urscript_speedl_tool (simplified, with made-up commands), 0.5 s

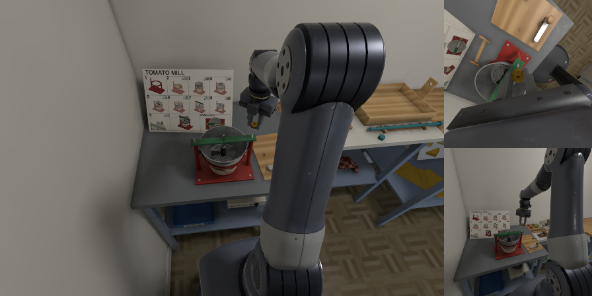R 115 515 528, 0 100 0, 84 0 -55, 25. Base. Head -12 51. Camera 777, 0 78 63, 100 0 0

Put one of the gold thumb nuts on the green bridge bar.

speedl(in_tool([-0.001, 0.001, 0.005, 0.00, 0.00, -0.01]), a=5)
rq_move(254)
set_base([0.000, 0.000, 0.000])
set_head([0.00, 0.00])
